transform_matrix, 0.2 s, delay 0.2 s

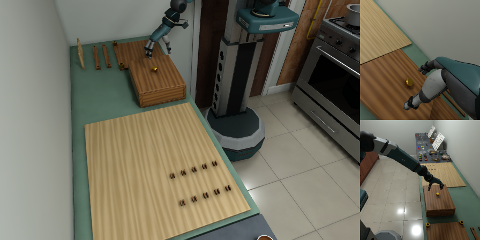R 215 -627 187, 2 0 -100, 19 -98 0, 89, tips 15 -6 124, 24 99 125, 6 98 125. Base. Camera 1267 -816 767, -69 19 -70, 26 96 1
matrix: 0.982 0.190 0.019 0.215 0.190 -0.982 0.005 -0.627 0.019 -0.001 -1.000 0.187; gripper: 0.089; thumb: 0.015 -0.006 0.124; index: 0.024 0.099 0.125; middle: 0.006 0.098 0.125
base: 0.000 0.000 0.000

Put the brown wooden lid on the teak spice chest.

matrix: 0.977 0.215 -0.002 0.201 0.215 -0.977 0.004 -0.571 -0.001 -0.004 -1.000 0.233; gripper: 0.090; index: 0.024 0.100 0.126; middle: 0.006 0.099 0.125
